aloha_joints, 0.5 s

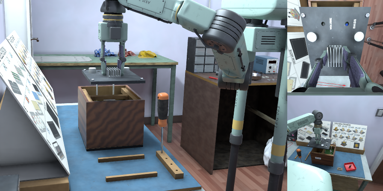R joints -59 116 71 96 61 104 43, 683 36 258, 0 0 -100, -100 -4 0, 39. Torso joints 611. Base. Camera 868 1120 441, -25 -94 -24, -97 25 4
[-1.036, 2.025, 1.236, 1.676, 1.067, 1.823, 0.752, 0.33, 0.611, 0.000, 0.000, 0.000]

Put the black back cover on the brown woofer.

[-0.970, 2.011, 1.275, 1.734, 1.076, 1.760, 0.655, 0.25, 0.611, 0.000, 0.000, 0.000]
